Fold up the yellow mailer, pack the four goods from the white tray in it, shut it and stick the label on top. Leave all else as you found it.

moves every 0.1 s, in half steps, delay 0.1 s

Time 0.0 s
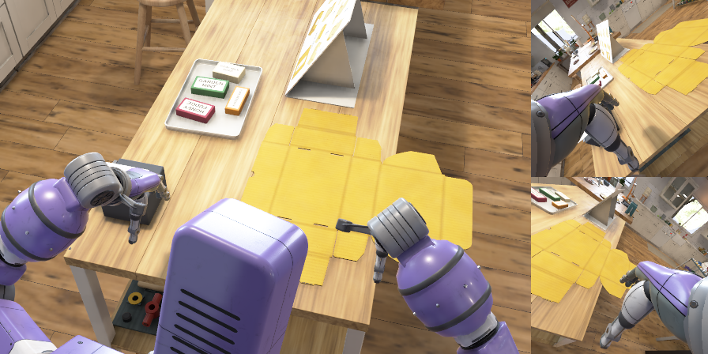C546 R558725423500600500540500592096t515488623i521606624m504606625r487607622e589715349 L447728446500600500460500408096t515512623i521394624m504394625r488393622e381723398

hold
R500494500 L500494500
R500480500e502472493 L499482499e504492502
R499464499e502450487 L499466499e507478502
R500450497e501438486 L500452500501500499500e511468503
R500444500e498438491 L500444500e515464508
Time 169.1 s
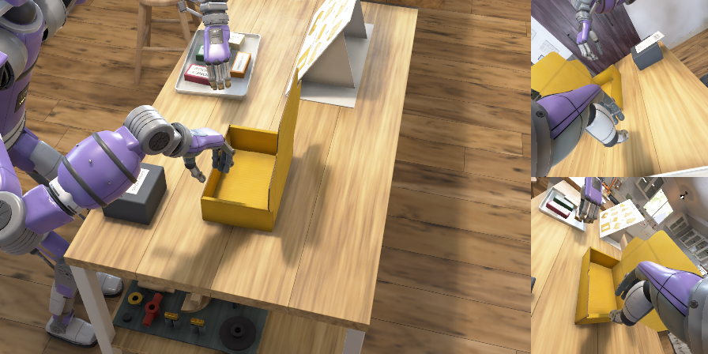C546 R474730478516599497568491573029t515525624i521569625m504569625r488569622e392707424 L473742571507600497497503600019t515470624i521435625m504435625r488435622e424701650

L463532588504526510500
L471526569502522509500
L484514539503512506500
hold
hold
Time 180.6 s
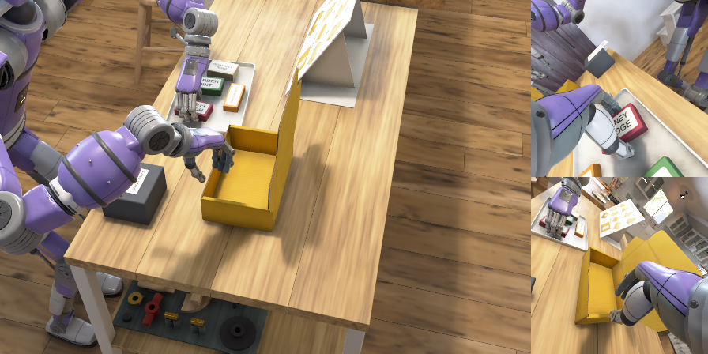C546 R474730478516599497568491573029t515525624i521569625m504569625r488569622e392707424 L456765570510599497532500595067t515495625i521413626m504414625r488414622e420704651

Lt500498500i500503500m500505500r500505500
Lt500498500i500503500m500505500r500505500
Lt500497500i500504500m500505500r500505500
Lm500505500r500505500
Lt500497500i501504500m500505500r500505500
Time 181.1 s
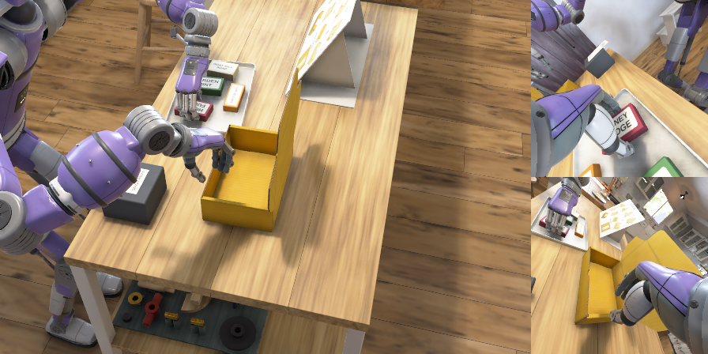C546 R474730478516599497568491573029t515525624i521569625m504569625r488569622e392707424 L456765570510599497532500595058t515493625i520417626m504421625r488421622e420704651

Lt500497500i501505500m500505500r500505500
Lt500502500i500505500m500499500r500501500
Li500506500m500499500r500499500
Li500506500
Lt500499500i500502500m500501500r500501500
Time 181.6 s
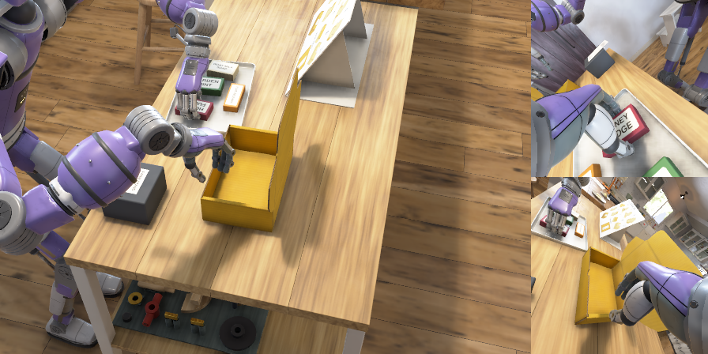C546 R474730478516599497568491573029t515525624i521569625m504569625r488569622e392707424 L456765570510599497532500595054t515493625i521424626m504424626r488425622e420704651

Lt500492500i500503499m500503499
Lt501484499i499506498m500505499r500502499
Lt501481499i499509498m500505499r500503499
Li500510498
Lt501482498i500512498m500507499r500502500
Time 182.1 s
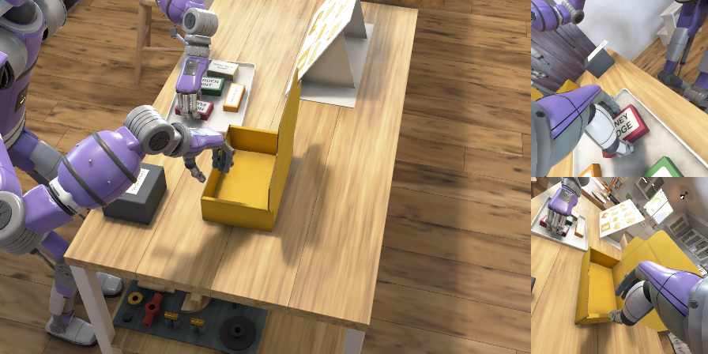C546 R474730478516599497568491573029t515525624i521569625m504569625r488569622e392707424 L456765570510599497532500595050t515491625i521426625m504426625r488426621e420704651

hold
hold
Lr500502500
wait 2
L500484500
L500454500
L512432495
L533426489500498500500
L565436482500496500500t499481498r500502500
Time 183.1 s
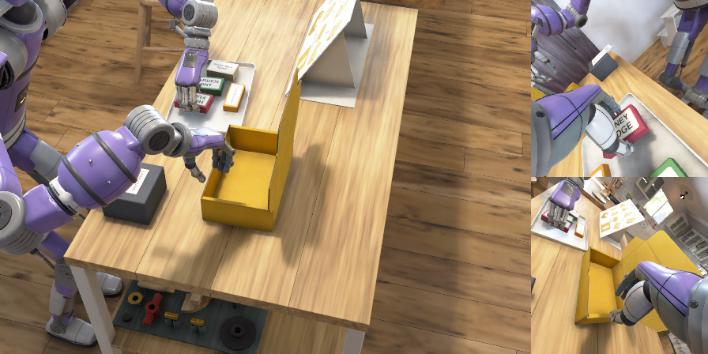C546 R474730478516599497568491573029t515525624i521569625m504569625r488569622e392707424 L457757570510599497532500595050t516491625i521427625m504427626r487426622e420702652

L593454475500494500500
L609466468500494500500e574526435
L613470464500494500500e575514428
L610470454500494497500
L599472439500492497500
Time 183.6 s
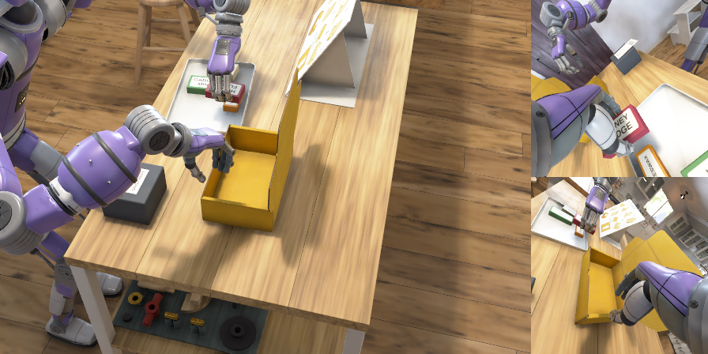C546 R474730478516599497568492573029t515525624i521569625m504569625r488569622e392707424 L481744563509600497528500596050t515491625i521427625m504427626r487426622e436706639

L577480421r500503499
L553486403501496499500
L529492392
L507498388500498497500e533496424
L490502388e524498432
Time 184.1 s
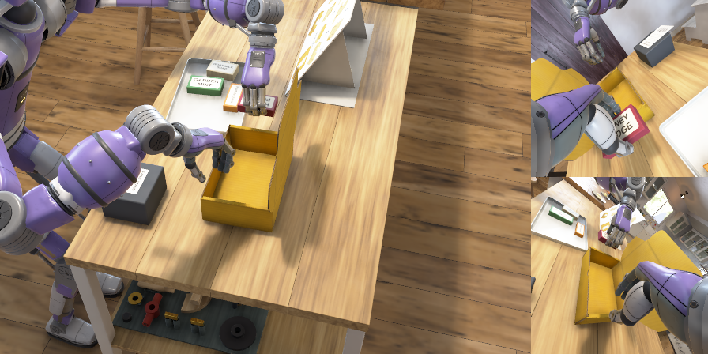C546 R474730478516599497568492573029t515525624i521569625m504569625r488569622e392707424 L499739541509600498524500597050t515492625i521427625m504427626r487427622e452707614

L480504389e519502431
L474506391e516504429
L474506388e512502427
L474506391
L475504390
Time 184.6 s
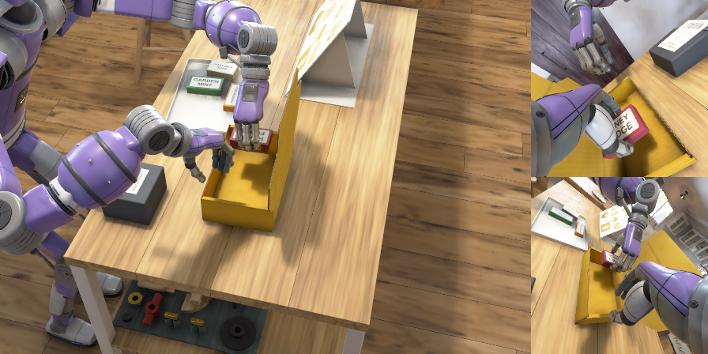C546 R474730478516599497568492573029t515525624i521569625m504569625r488569622e392707424 L494741512510599498523500597050t515492625i521427625m504427626r487427622e457707595

L480504416
L489502458
hold
hold
Rm500501501
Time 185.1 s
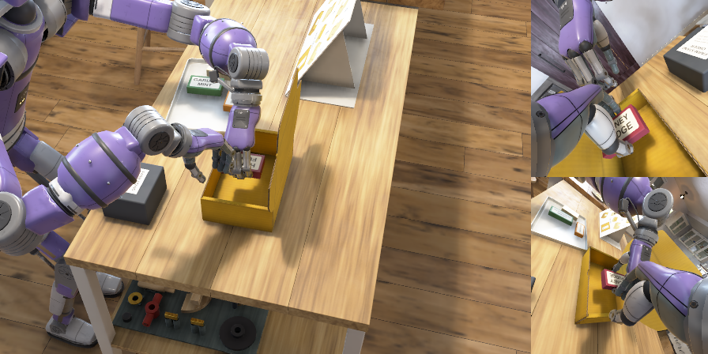C546 R474729478516599497568491573028t515525624i521569625m504568625r488569622e392707424 L490742495510599498523500597050t515492625i521427625m504427626r487427622e458707581

Rm499501501 L499520496
L498556491
L496584490
L500590494500498500500
Rm501500500 L500578497e489530497
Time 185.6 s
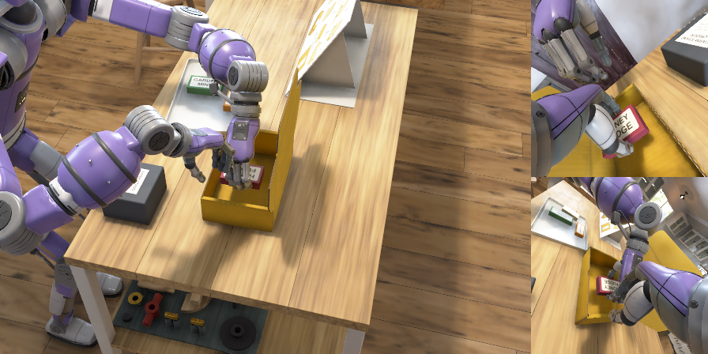C546 R474730478516599497568491573029t515525625i521569625m503569626r488569622e392707424 L490752493510599498523500597050t515492625i521427625m504427626r487427622e456712580

L500556500
L500532500
L500514500
hold
hold
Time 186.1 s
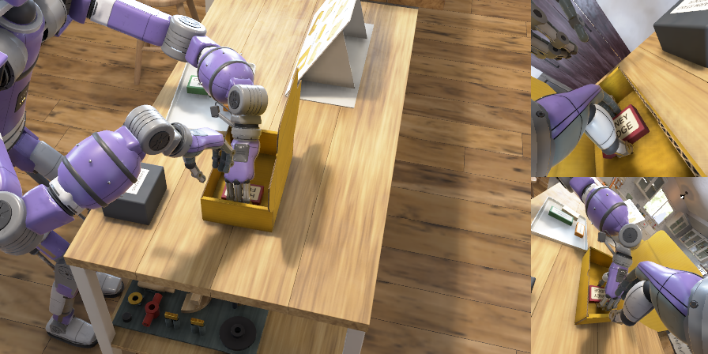C546 R474730478516599497568492573029t515525625i521569625m504569626r488569622e392707424 L490765493510599497522500597050t515492625i521427625m504427626r487427622e454717579

L499500501t500486499i500508499m500505498r500502500
Lt500495500i500503500m500502500r500501500
L500500500t500501500i500499500m500499500r500499500
Lt500501500i500499500m500498500r500498500
Lt500501500i500498500m500498500r500498500
Lt500502500i500498500m500497500r500497500
Lt500505500i500493500m500493500r500493500
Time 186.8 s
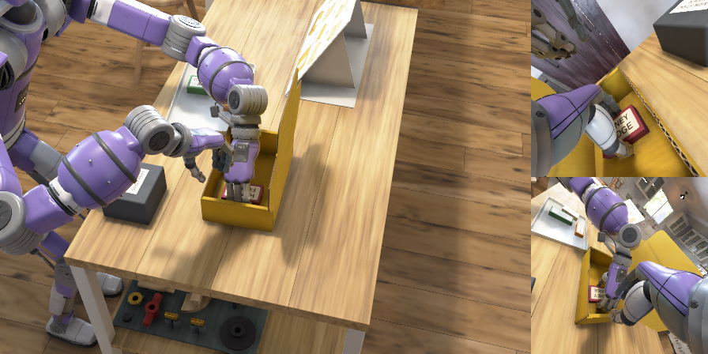C546 R474730478516599497568491573029t515525625i521569625m504569626r488569622e392707424 L490765493510599497522500597055t515494624i521425626m504425626r487425622e454717579

Lt500508500i500486500m500485500r500485500
Lt500505500m500488500
Lt500500499
Lt500496500
Lt500496500
L500494500
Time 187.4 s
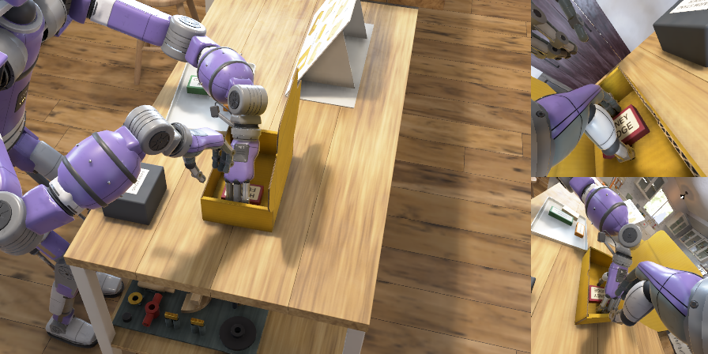C546 R474730478516599497568491573029t515525625i521569625m504569626r488569622e392707424 L490765493510599497522500597073t515498624i521410626m504410626r487410622e454717579

L500462500
L501426501
L501408504
L502410511
L511434547
